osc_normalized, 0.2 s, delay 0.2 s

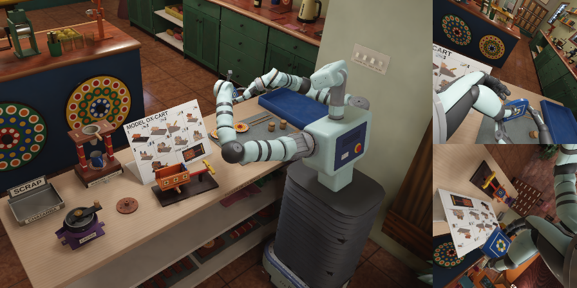R 486 232 1170, 88 31 -36, -41 88 -26, 56, tips 12 4 104, 18 73 105, 4 74 105. L 494 270 1202, 14 -90 -40, -87 -31 38, 21, tips 12 -23 104, 18 -57 106, 3 -56 105. Base. Camera -696 1356 2088, 61 -52 -60, -63 -78 4

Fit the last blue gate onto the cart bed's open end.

[0.000, 0.000, 0.000, 0.000, 0.000, 0.000, -0.04, 0.000, 0.000, 0.000, 0.000, 0.000, 0.000, 0.000, 0.000, 0.000, 0.005, -0.042, -0.020, 0.000, 0.000, 0.000, 0.47, 0.000, 0.000, 0.000, 0.000, 0.000, 0.000, 0.000, 0.000, 0.000, 0.000, 0.000, 0.000]
